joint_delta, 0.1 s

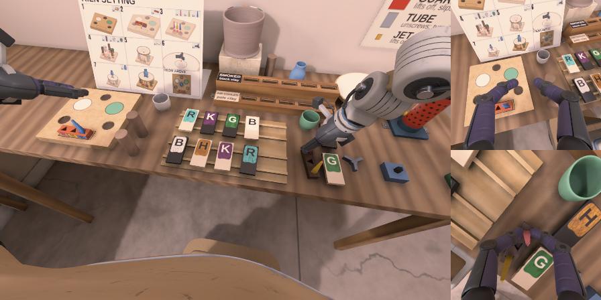R joints 115 22 -128 102 -46 6 -140, 446 -167 34, 18 16 -97, 64 -77 0, 10, tips 0 -12 146, 0 14 147. L joints 141 100 -110 136 -73 -8 -154, 393 433 191, 73 -13 -67, -17 -98 0, 25, tips 0 21 146, 0 -21 146. Torso joints 442. Base. Camera 96 15 480, 55 10 -83, 18 -98 0

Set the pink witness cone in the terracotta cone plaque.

R503500501501498502501490t500502499i500497499 L500500500500500500500501t500500500i500500500 B500500500
